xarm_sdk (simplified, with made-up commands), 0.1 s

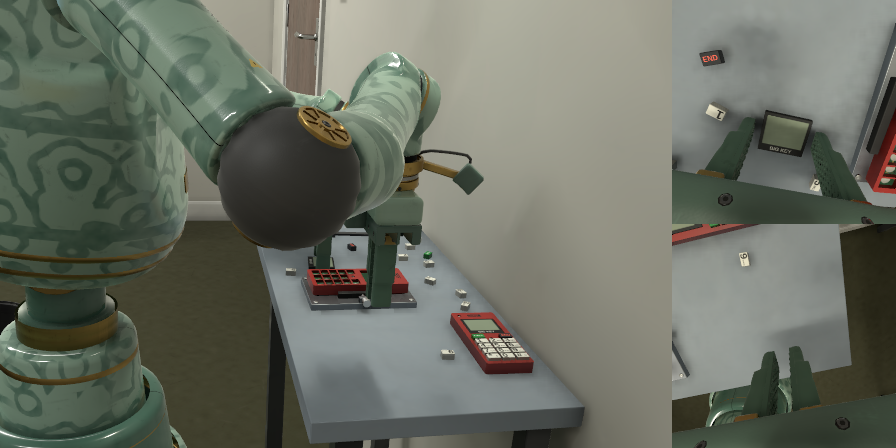R 358 -207 880, 0 0 -100, 1 -100 0, 12. L 355 124 794, 0 0 -100, -11 -99 0, 55. Base. Camera 160 -924 1196, 19 93 -31, 98 -18 6
right.set_servo_cartesian([358.3, -207.2, 879.5, 179.8, -0.2, 0.8])
right.set_gripper_position(95)
left.set_servo_cartesian([355.1, 124.4, 794.3, -179.9, -0.1, -6.2])
left.set_gripper_position(428)
base.move(0.0, 0.0, 0.0)

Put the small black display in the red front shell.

right.set_servo_cartesian([358.3, -207.2, 879.4, 179.8, -0.2, 0.8])
left.set_servo_cartesian([354.4, 124.1, 793.9, -179.9, -0.1, -6.2])
left.set_gripper_position(382)
